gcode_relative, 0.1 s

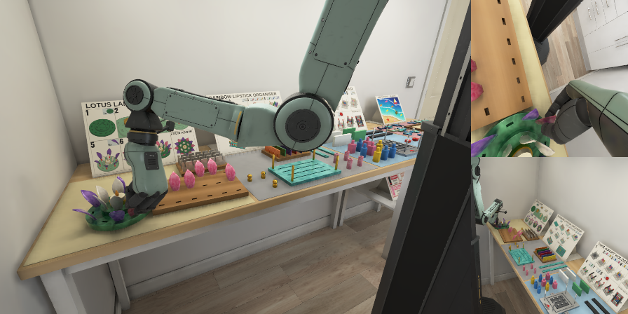R 573 33 56, 61 4 -79, -73 44 -53, 2, tips 19 41 148, 21 70 150, 8 54 75, -14 51 68. Base. Camera 209 425 357, 24 -90 -36, -97 -25 -2

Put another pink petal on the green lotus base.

G91 G1 X0.0 Y0.0 Z0.0 A0.0 B0.0 C0.0 S3.0
M100 (index) 0.4 1.0 -0.1
M100 (middle) 0.0 -1.0 7.1
M100 (ring) 0.0 1.0 0.1
